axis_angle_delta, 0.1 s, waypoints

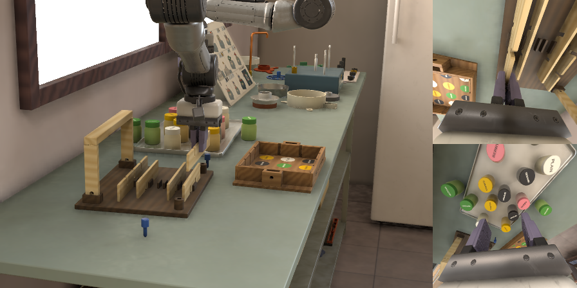R 280 -160 198, 0 0 -100, -47 -88 0, 59. L 40 190 99, 0 1 -100, 94 35 0, 5. Base. Camera -806 1523 539, 50 -83 -27, -85 -52 2

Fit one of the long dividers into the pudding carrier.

right position: 0.0 0.0 0.0
left position: -1.6 -2.5 0.0; rotation: -0.53 -0.11 0.84 1.9; gripper: 0.0
base: 0.0 0.0 0.0
